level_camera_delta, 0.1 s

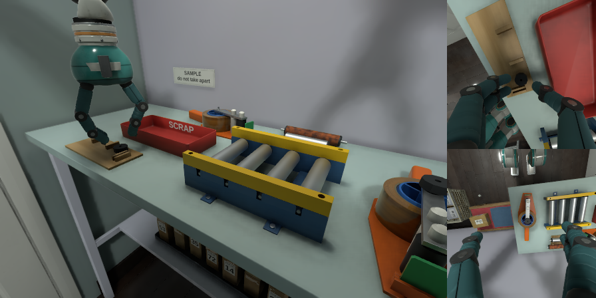R 219 -79 138, 0 100 -1, -79 0 61, 126, tips 0 -75 146, 12 74 147, -12 74 147. L -202 140 379, 0 100 -1, 84 0 54, 34, tips 0 26 146, 12 -25 147, -12 -25 147. Base. Camera 189, 0 42 91, 100 0 0

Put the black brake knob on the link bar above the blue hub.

R500500500 L500503500500500500501t500500500i500500500m500499500 B500500500
